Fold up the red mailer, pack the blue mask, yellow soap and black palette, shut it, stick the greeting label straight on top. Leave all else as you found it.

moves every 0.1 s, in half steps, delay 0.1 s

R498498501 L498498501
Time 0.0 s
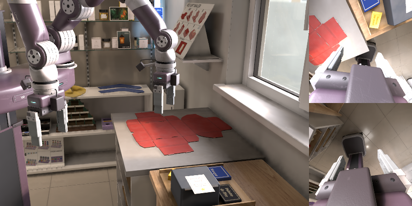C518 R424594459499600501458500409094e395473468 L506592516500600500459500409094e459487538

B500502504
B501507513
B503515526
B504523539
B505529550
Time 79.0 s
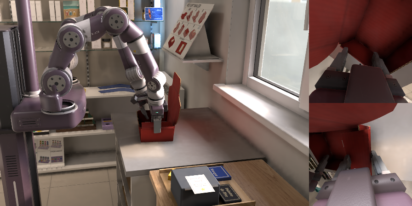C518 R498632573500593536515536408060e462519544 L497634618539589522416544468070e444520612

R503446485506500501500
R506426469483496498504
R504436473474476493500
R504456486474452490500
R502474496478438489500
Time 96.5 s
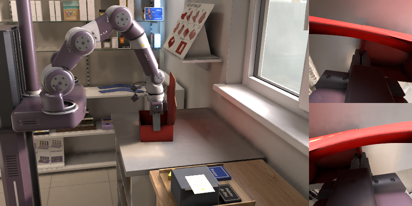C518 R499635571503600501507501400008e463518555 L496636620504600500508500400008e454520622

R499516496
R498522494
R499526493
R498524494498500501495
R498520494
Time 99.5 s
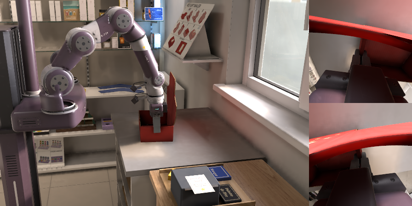C518 R499637571504600501507500400010e464519556 L496636620504600500508500400008e454520622

R497494500
hold
hold
hold
R497464500
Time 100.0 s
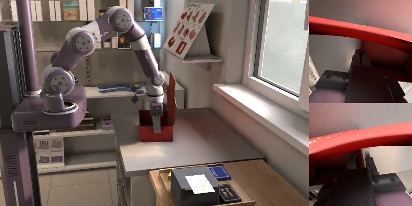C518 R499636571504600501507500400028e464519556 L496636620504600500508500400008e454520622

R498434501497500500500
R496452508493500501500
R498484517490500500500
hold
R499500506497500500500
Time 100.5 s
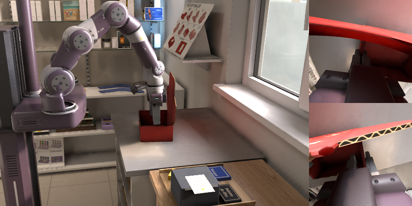C518 R499627573504600496507495400028e459514557 L496636620504600500507500400008e454520622

hold
R499500498500500500472
hold
hold
hold
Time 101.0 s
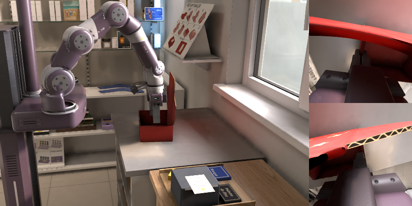C518 R499628573504600495507495400000e459514557 L496636620504600500507500400008e454520622

R498500501 L497506500500500503521
R498510501 L500504500
R500522500 L503500500
R499528498 L502496499500502500500
R497526500 L499494498
R497524500 L497480500
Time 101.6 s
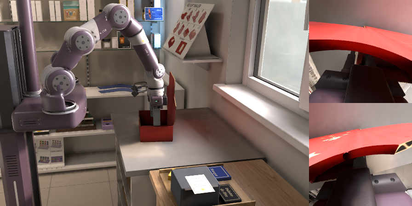C518 R499631574504600495507495400000e461517558 L496636620503600500507500400029e455521622

R497518497 L500466500
R496492495 L503460500
R496466495 L500460500
R496460498 L496472498
hold
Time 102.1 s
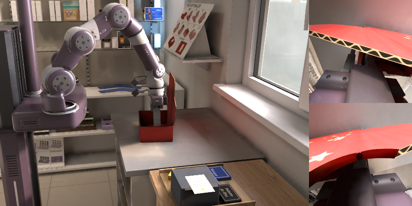C518 R499628573504600495507495400000e459514557 L496627621503600500507500400029e450515622

L497498500
hold
L500500500
hold
L494498499
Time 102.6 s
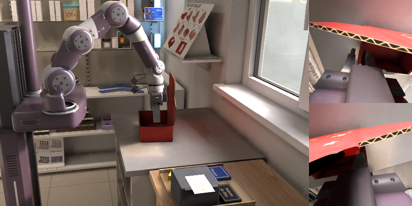C518 R499627573503600495507495400000e459514557 L496627621503600500507500400029e450515622

hold
L496498498
R499498498
hold
hold
R496482470502500496500 L487468518500500497500
